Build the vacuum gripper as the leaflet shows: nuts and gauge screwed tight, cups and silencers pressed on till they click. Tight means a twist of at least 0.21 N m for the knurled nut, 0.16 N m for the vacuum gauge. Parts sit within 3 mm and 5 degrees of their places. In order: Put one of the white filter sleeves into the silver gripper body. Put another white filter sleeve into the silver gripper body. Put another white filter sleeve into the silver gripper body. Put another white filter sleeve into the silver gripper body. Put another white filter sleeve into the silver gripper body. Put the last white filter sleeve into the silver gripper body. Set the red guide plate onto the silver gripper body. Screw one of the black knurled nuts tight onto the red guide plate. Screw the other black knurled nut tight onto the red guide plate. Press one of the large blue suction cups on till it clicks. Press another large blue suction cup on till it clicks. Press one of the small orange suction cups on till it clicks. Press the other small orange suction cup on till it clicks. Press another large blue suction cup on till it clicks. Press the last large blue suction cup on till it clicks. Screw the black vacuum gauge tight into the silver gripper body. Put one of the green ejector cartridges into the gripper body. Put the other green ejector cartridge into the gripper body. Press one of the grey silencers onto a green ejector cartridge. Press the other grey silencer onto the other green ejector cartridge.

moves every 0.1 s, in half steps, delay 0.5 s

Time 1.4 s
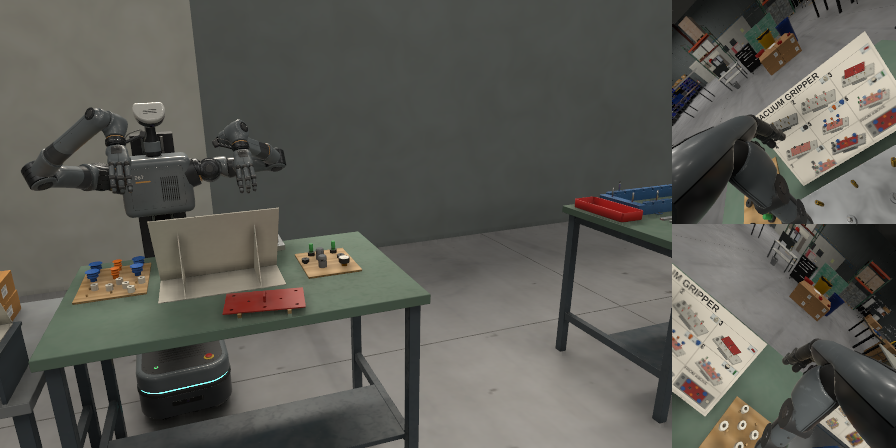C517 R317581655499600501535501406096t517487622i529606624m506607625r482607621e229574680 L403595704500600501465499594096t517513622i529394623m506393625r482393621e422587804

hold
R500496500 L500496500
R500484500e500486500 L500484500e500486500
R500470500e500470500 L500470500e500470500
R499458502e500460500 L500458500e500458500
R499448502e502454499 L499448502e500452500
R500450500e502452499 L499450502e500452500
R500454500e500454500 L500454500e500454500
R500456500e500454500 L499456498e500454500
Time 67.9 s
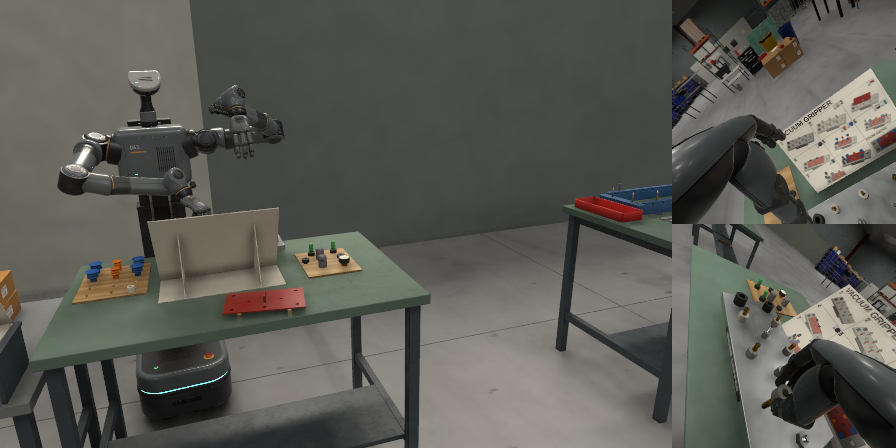C517 R357640717500600500587500451015t517531623i525562624m506564624r487542556e259579680 L403564704500600501465499594096t517513622i529394623m506393625r482393621e422556804

R500512500
R500512500
R500510500
R500510500
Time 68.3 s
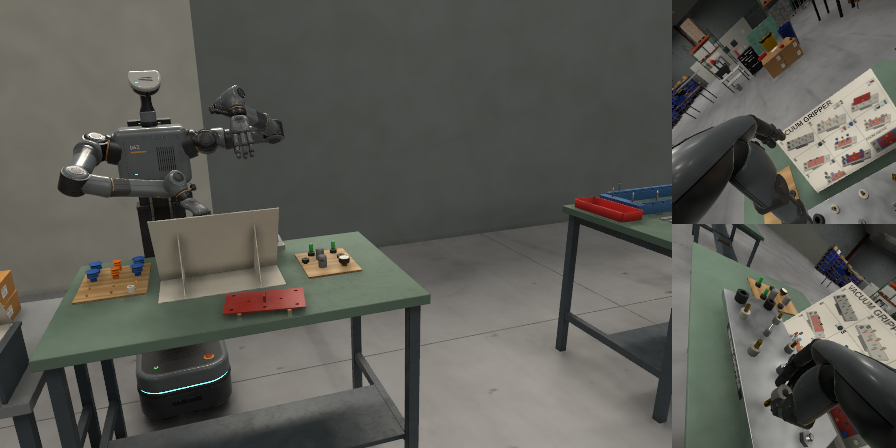C517 R358642717500600501587501451015t517531623i525562624m506564624r487542556e259580680 L403564704500600501465499594096t517513622i529394623m506393625r482393621e422556804

R500512500
R500512500
R500510500
R500510500
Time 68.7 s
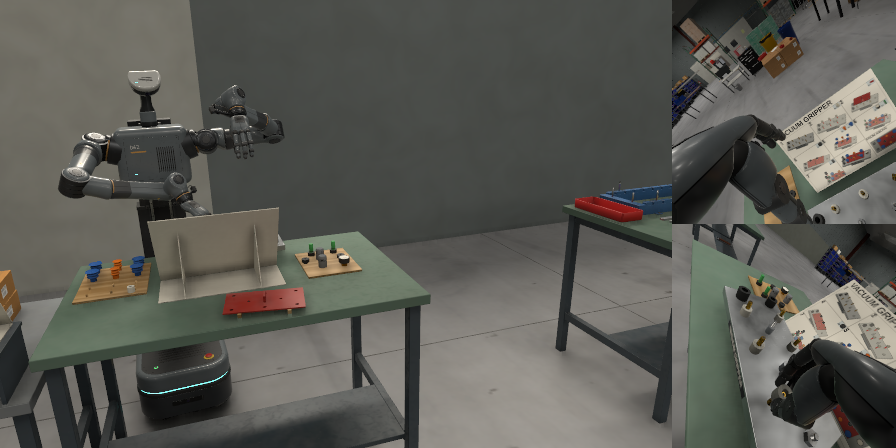C517 R358644717500600501587501451015t517531623i525562624m506563624r487542556e259582680 L403564704500600501465499594096t517513622i529394623m506393625r482393621e422556804

R500512500e502500501
R500512500
R500512500
R500510500500502500500
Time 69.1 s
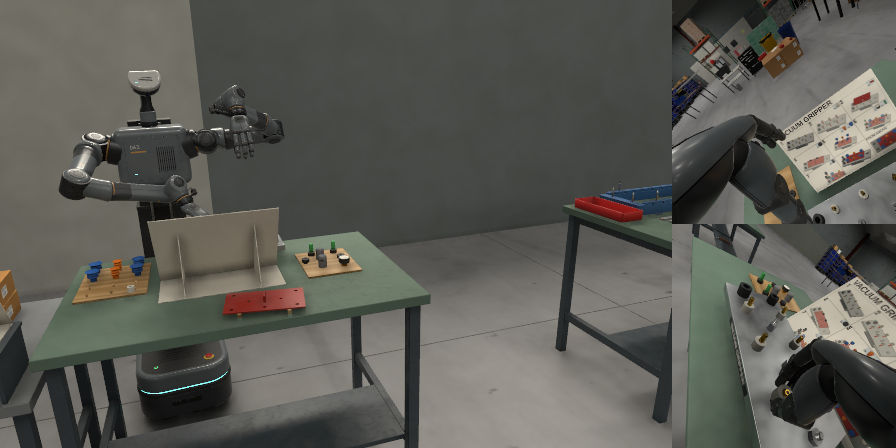C517 R358647717500600501587501451015t517531623i525562624m506563624r487542556e259583681 L403564704500600501465499594096t517513622i529394623m506393625r482393621e422556804

R500510500
R500508500
R500498500
hold
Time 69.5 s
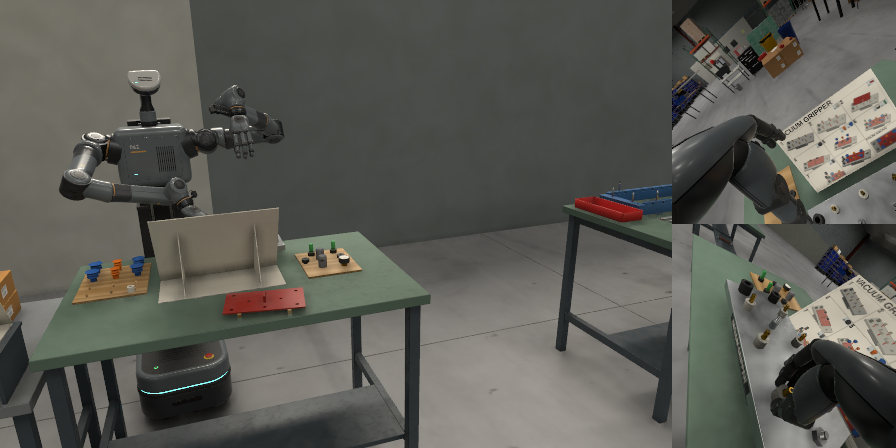C517 R358650717500600500587500451015t517531623i525562624m506563624r487542556e259584681 L403564704500600501465499594096t517513622i529394623m506393625r482393621e422556804

hold
hold
hold
hold
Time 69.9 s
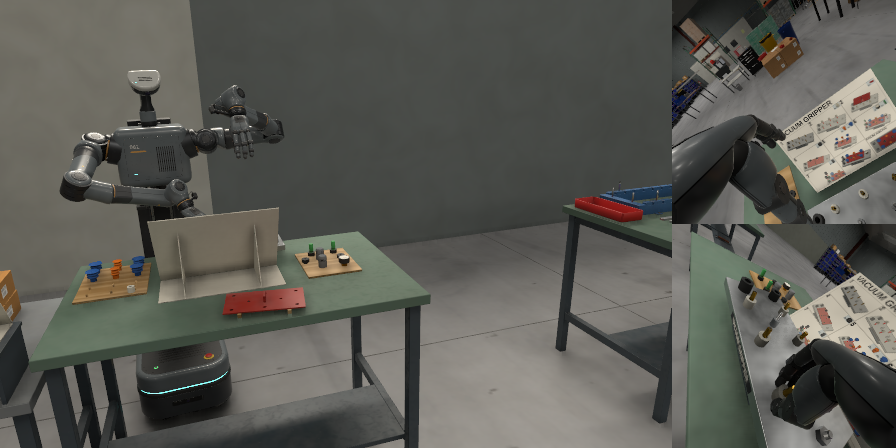C517 R358651717500600500587500450015t517531623i525562624m506563624r487542556e259585682 L403564704500600501465499594096t517513622i529394623m506393625r482393621e422556804

Rt501507498i500497499m500497499r500501500
R499498498t500502500i500499500m500499500r500501500
Rt500499500i500501500m500501500r500499500
R500496500t500499500i500502500m500501500r500499500
Rt500498500i500502500m500502500
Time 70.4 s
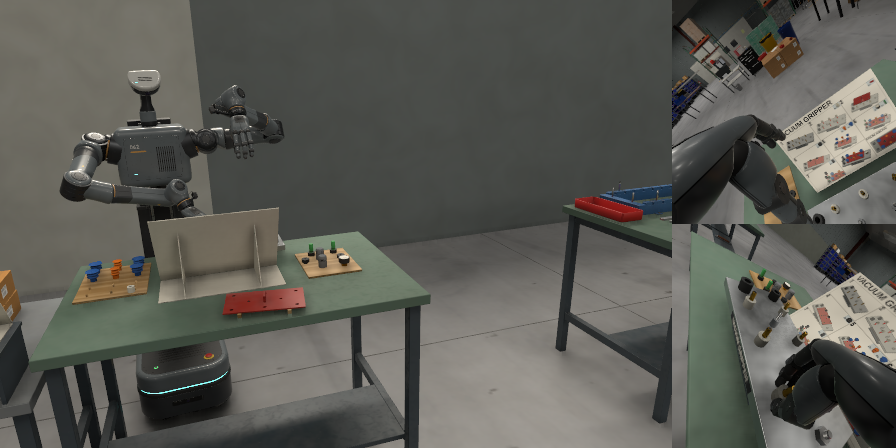C517 R358650717500600500587500450015t517531623i525562624m506563624r486542556e259585681 L403564704500600501465499594096t517513622i529394623m506393625r482393621e422556804

R500496500t500498500i500503500m500503500
Rt500494500i501507500m500506500r500500502
R498494501t500491500i501509500m500508500r500499505
R498478501i501508500r500500507
R498458499m500504500r500499505
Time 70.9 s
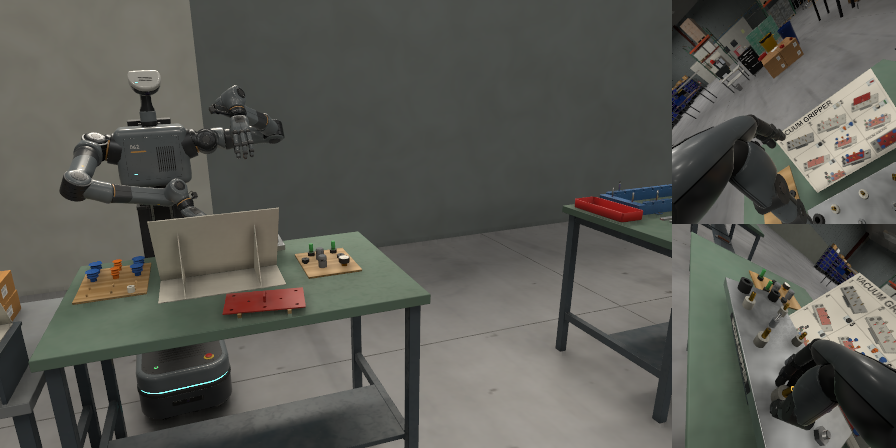C517 R358650717500600500587500450019t517529624i525564624m506565624r487542556e259585681 L403564704500600501465499594096t517513622i529394623m506393625r482393621e422556804

R483446486r500499505
R464444471r500499504e456458484
R444460452500502500500e429458485
R431480435e406464492
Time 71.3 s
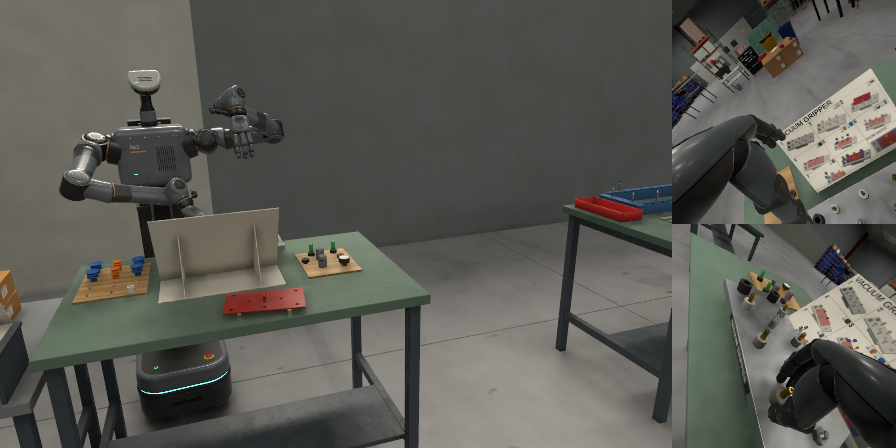C517 R357649717500600500587500450032t517522624i526571624m506571624r487541559e259584681 L403564704500600501465499594096t517513622i529394623m506393625r482393621e422556804

R426488425500502500500e401468502
R430488422e405464509
R436488423500502500500e415460514
R440488415498504501500e420460519
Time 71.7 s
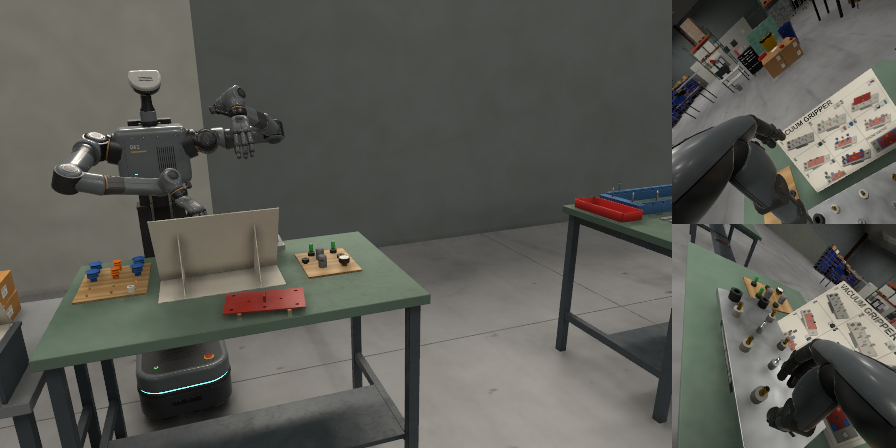C517 R353638712500600500587500450038t517519624i526574624m506574624r487540566e254578679 L403564704500600501465499594096t517513622i529394623m506393625r482393621e422556804

R446488414e435462521
R449490411500502500500e443460520
R453488408500504500500
R458488404
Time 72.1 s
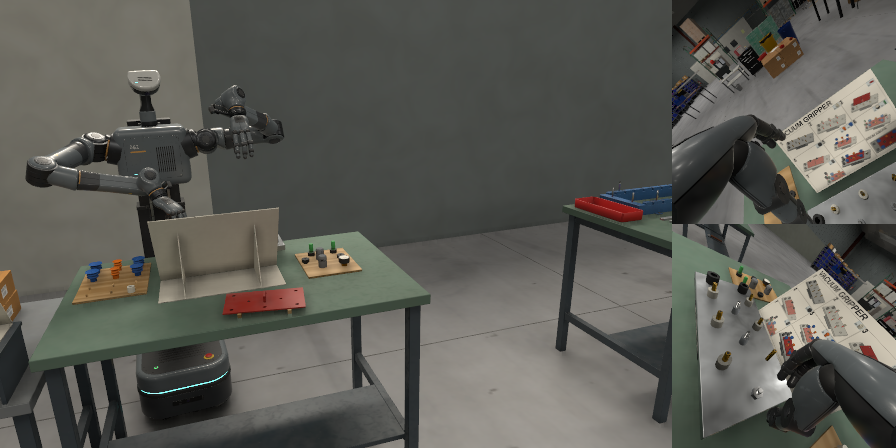C517 R337635696500600500586500449038t517519624i526574624m506574624r487540566e233570678 L403564704500600501465499594096t517513622i529394623m506393625r482393621e422556804

R466486404500502500500
R469488401500504500500
R474492403
R479504404498502501500
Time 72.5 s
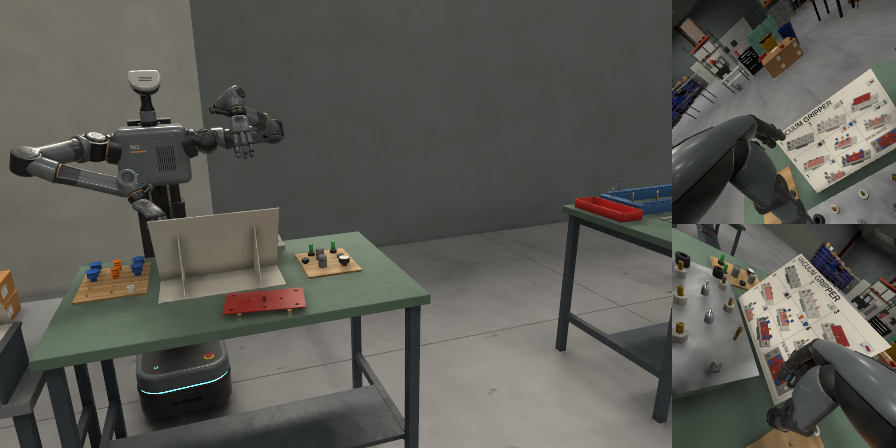C517 R325632674500600500584500446038t517519624i526574624m506574624r487540566e216560684 L403564704500600501465499594096t517513622i529394623m506393625r482393621e422556804

R487540425498502501500e516508489
R491572448
R494584466500502500500
R497582476
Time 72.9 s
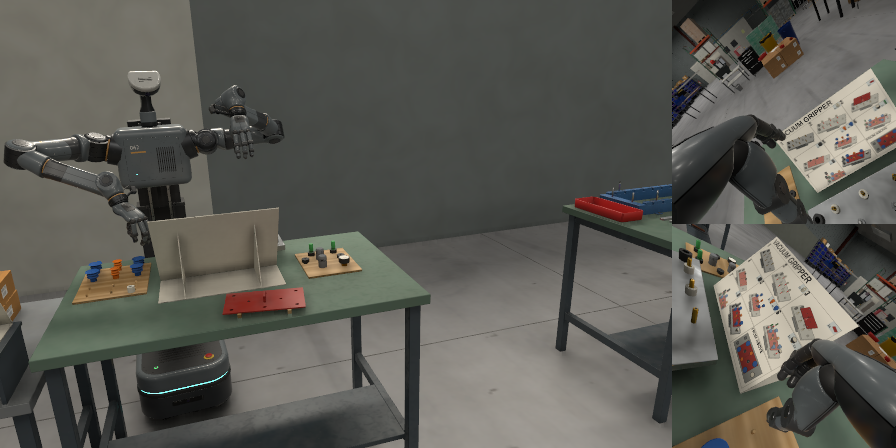C517 R318630653500600500583500445038t517519624i526574624m506574624r487540566e213555686 L403564704500600501465499594096t517513622i529394623m506393625r482393621e422556804

R499570482
R498560486
R499544490
R498532494
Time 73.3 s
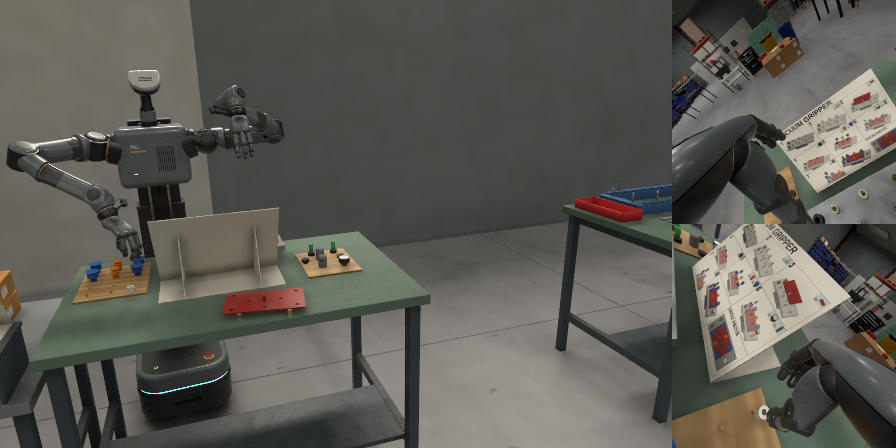C517 R316642640500600500583500444038t517519624i526574624m506574624r487540566e217560683 L403564704500600501465499594096t517513622i529394623m506393625r482393621e422556804

R499518498
hold
hold
hold
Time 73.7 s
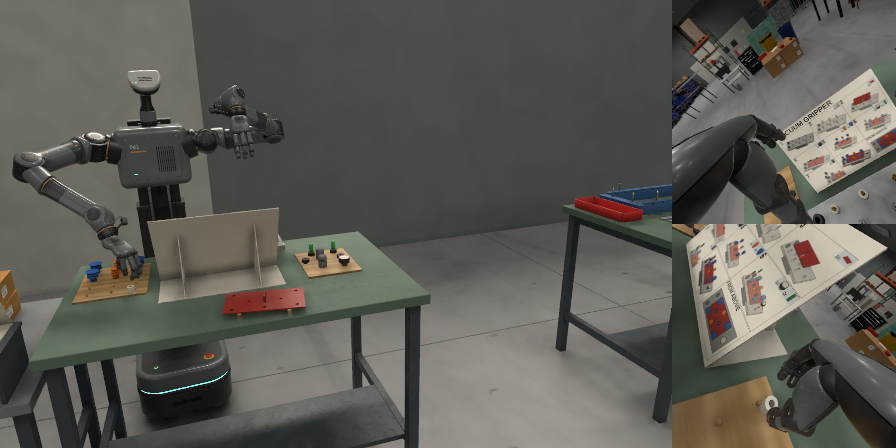C517 R316656636500600500583500444038t517519624i526574624m506574624r487540566e220568682 L403564704500600501465499594096t517513622i529394623m506393625r482393621e422556804

R500514500
R499528498
R499532498
R500526500
R500514500
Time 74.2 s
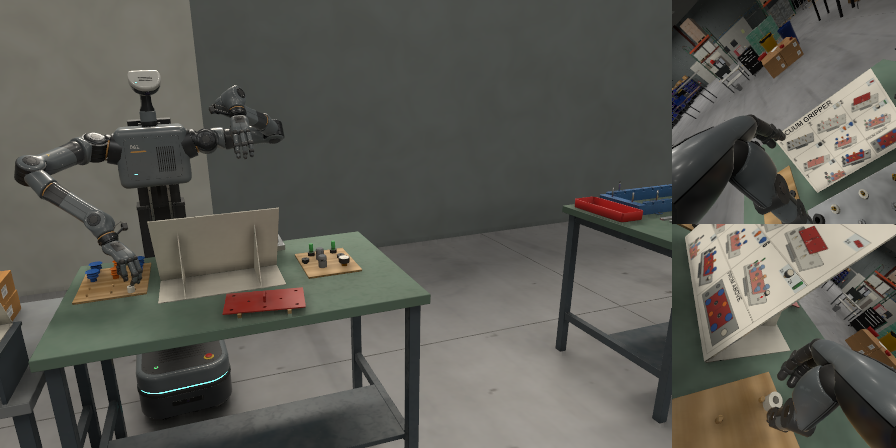C517 R316658636500600500583500444038t517519624i526574624m506574624r487540566e221570682 L403564704500600501465499594096t517513622i529394623m506393625r482393621e422556804

hold
hold
hold
Rt500506500i500495500m500495500
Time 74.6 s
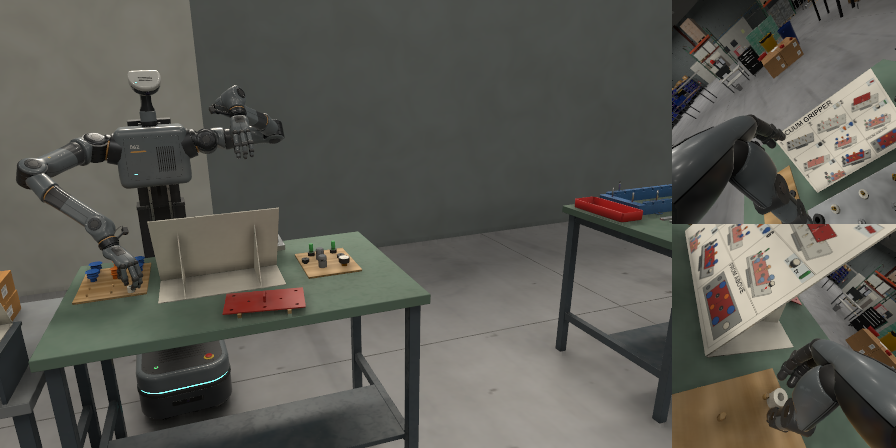C517 R315663636500600500583500444038t517519624i526574624m506574624r487540566e222574682 L403564704500600501465499594096t517513622i529394623m506393625r482393621e422556804

Rt500512500i499490500m500489500
Rt500512500i499489500m500488500
Rt500505500i499495500m500495500
Rt500504499i500498500m500498499r500500499
Rt501508497i500498499m500497498r500500497
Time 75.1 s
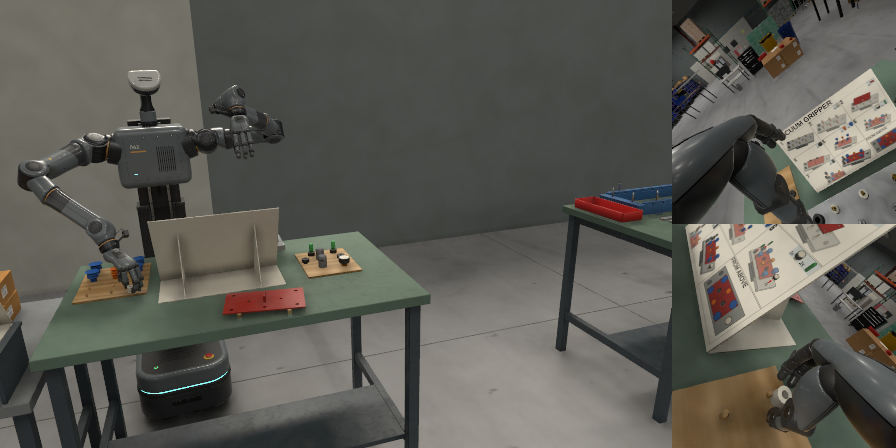C517 R316664636500600500583500444038t517519624i526574624m506574624r487540566e222575683 L403564704500600501465499594096t517513622i529394623m506393625r482393621e422556804

Rt501511497i500496499m500495498
Rt500509498r500500497
Rt500508498i500496499m500493498r500500497
Rt500504499i500498499m500495498
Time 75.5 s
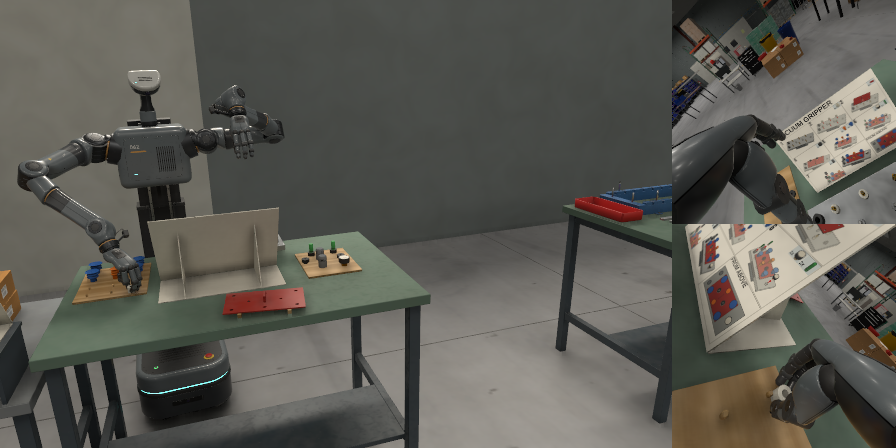C517 R316664636500600500583500444019t517529624i525564625m506564625r487540566e222575683 L403564704500600501465499594096t517513622i529394623m506393625r482393621e422556804

Rr500500497
Rt500505499r500500497
Rm500496499
R501488502r500501498
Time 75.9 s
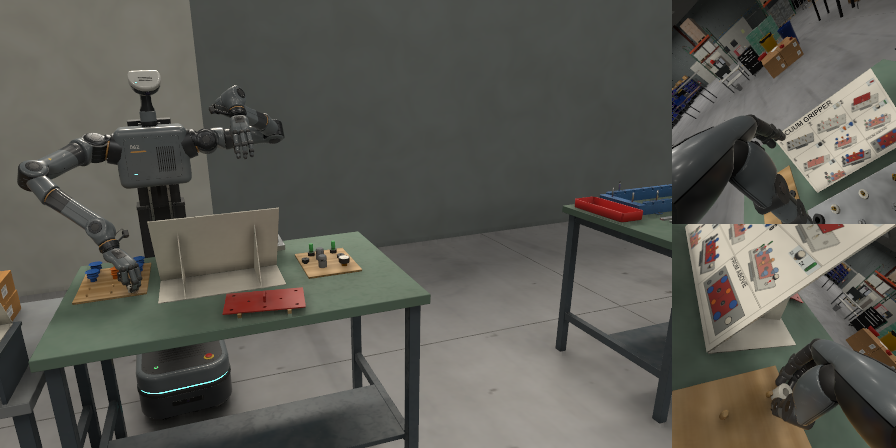C517 R316664636500600500583500444015t517532623i525563624m506565624r487540563e222575683 L403564704500600501465499594096t517513622i529394623m506393625r482393621e422556804

R499468502e493474498
R498446515e482462501
R496434537t500506498i500498500m500495498r500501498e473462506
R496430559e462462513
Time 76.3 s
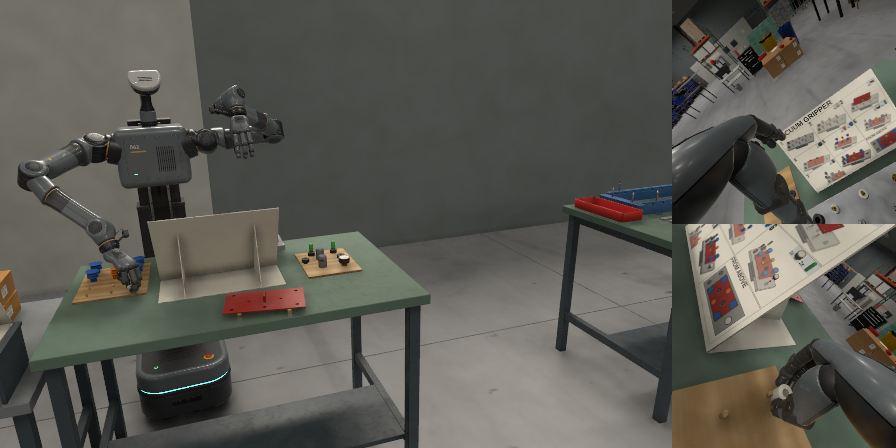C517 R316664636500600500583500444016t517531623i525563624m506564624r487540559e222575683 L403564704500600501465499594096t517513622i529394623m506393625r482393621e422556804

R496430572t500508498i500497500m500494498r500501499e459464518
R500444585t500509498i500496499e467472516
R507468596501500502500t500510498r500501500
R517484603m500493498
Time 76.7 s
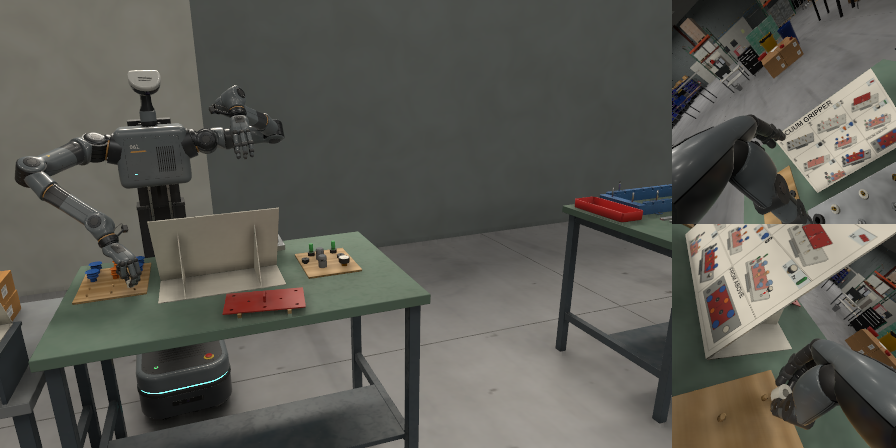C517 R315658637500600500583500444016t517531623i525563624m506564624r487541558e220570683 L403564704500600501465499594096t517513622i529394623m506393625r482393621e422556804

R531488599t500510497
R544490594
R557490588
R570490578
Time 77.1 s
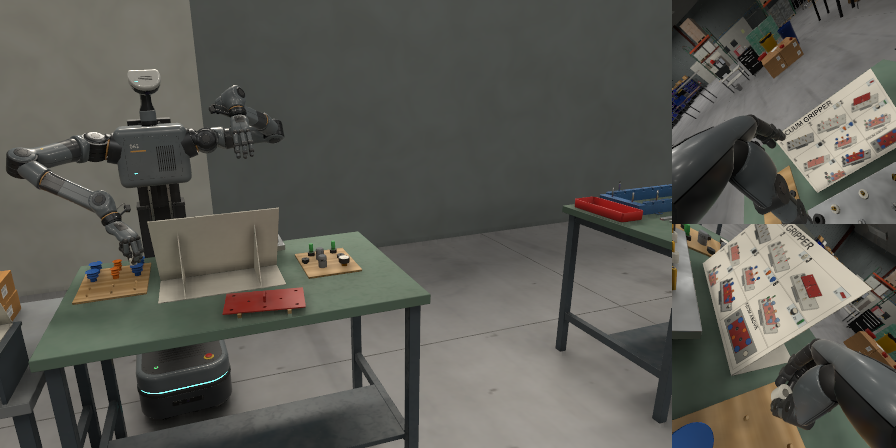C517 R315643655500600499583499444015t517531623i525562624m506564624r486542557e211563687 L403564704500600501465499594096t517513622i529394623m506393625r482393621e422556804

R583490564e587526469
R592490551502500499500e600522471
R596490537e604522478
R595492527t501508498i500497499m500494497e600516486
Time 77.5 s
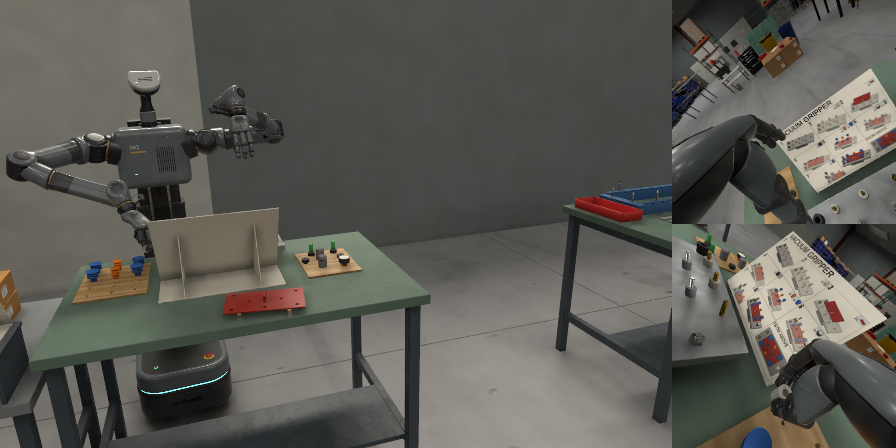C517 R320640673500600499582500443015t517531623i525562624m506564625r486543556e213567686 L403564704500600501465499594096t517513622i529394623m506393625r482393621e422556804

R589490518t501507499i500498500m500494498e593506492
R578492511t501508498
R566496504t500510497i500497499
R551504502i500496499m500493497
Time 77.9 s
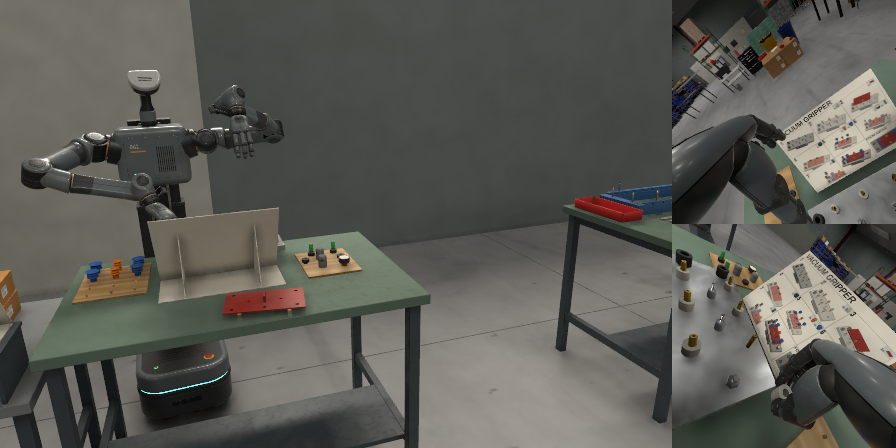C517 R338638688500600500582500443015t517531623i525562624m506564625r486543556e230573680 L403564704500600501465499594096t517513622i529394623m506393625r482393621e422556804

R535512500
R518510499t500508498i500497499
R506506498t500506498i500498499m500495498
R500502500
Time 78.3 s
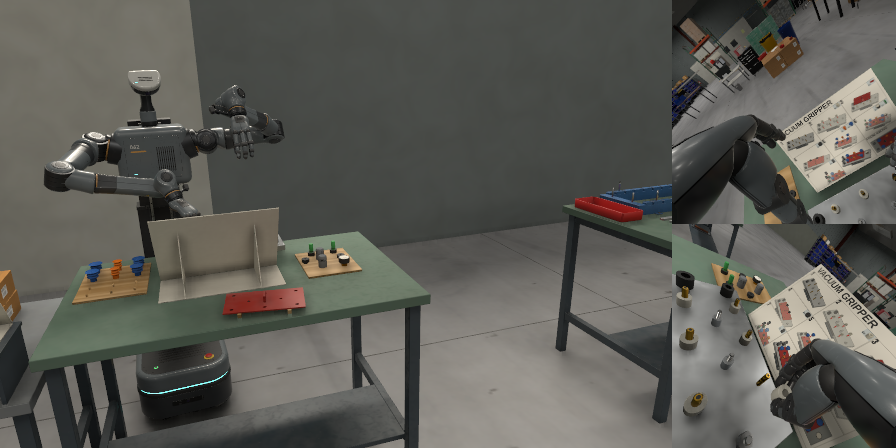C517 R357637692499600500582501443015t517531624i525562624m506564625r486543556e250575678 L403564704500600501465499594096t517513622i529394623m506393625r482393621e422556804

hold
R498498501500502500500i500499500
R500500500
R500500500
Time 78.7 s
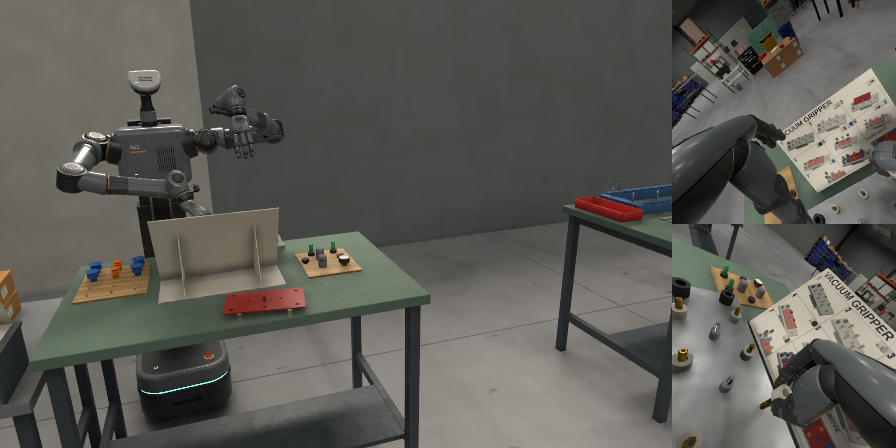C517 R365638693500600500583500444015t517531623i525562624m506564624r486543556e258577679 L403564704500600501465499594096t517513622i529394623m506393625r482393621e422556804

R498502501
R496504501
R498508501
R500510500
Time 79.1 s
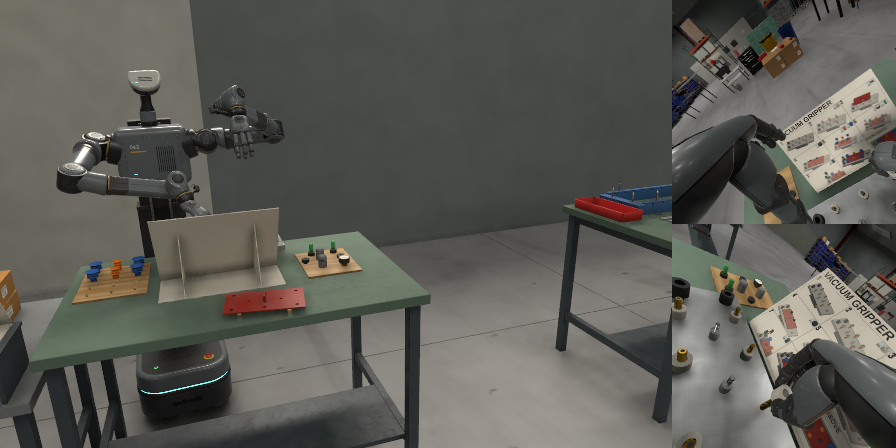C517 R365638693500600500582500443016t517531623i525562624m506564624r486543556e258577679 L403564704500600501465499594096t517513622i529394623m506393625r482393621e422556804

R500512500
R498512501
R498512501
R500510500
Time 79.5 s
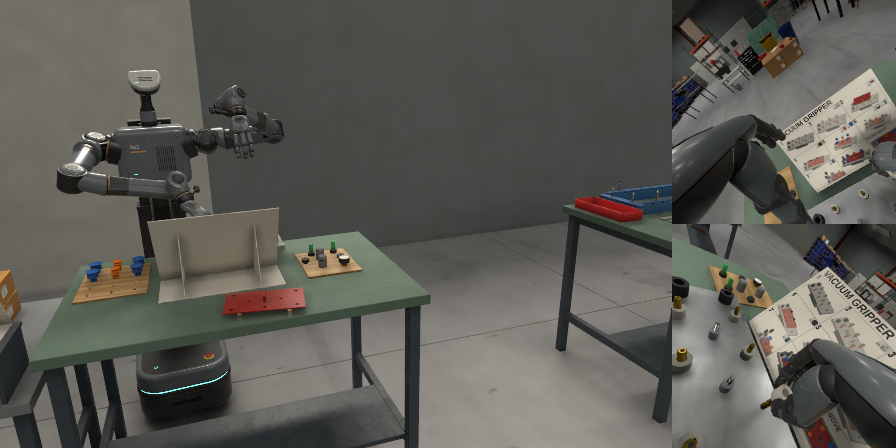C517 R365639693500600500582500443016t517531623i525562624m506564625r486543556e258578679 L403564704500600501465499594096t517513622i529394623m506393625r482393621e422556804

R500510500
R500510500
R500512500
R500512500
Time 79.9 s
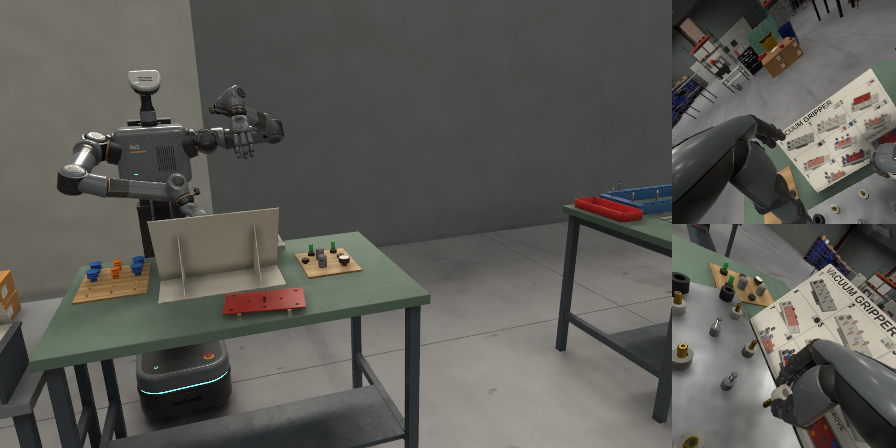C517 R365641693500600500582500443016t517531623i525562624m506564625r486543556e258579679 L403564704500600501465499594096t517513622i529394623m506393625r482393621e422556804

R500510500
R500510500
R500512500
R500512500e504500501
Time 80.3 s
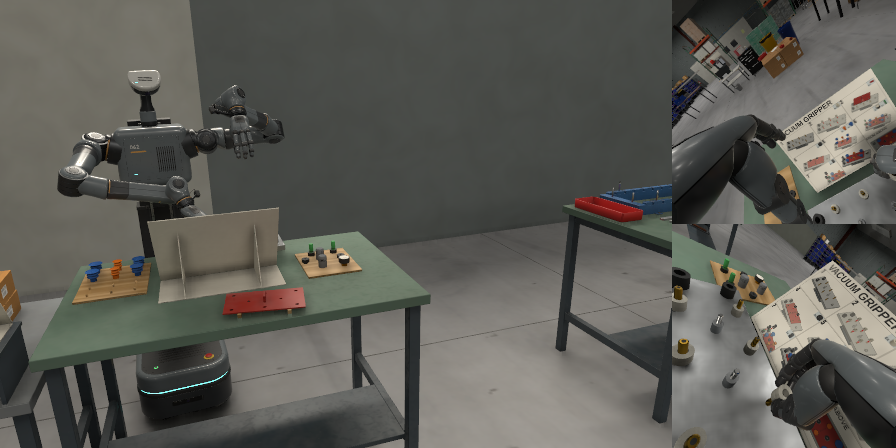C517 R365644693500600500582500443016t517531623i525562624m506564625r486543556e258581680 L403564704500600501465499594096t517513622i529394623m506393625r482393621e422556804

R500512500
R500510500
R500510500
R500510500
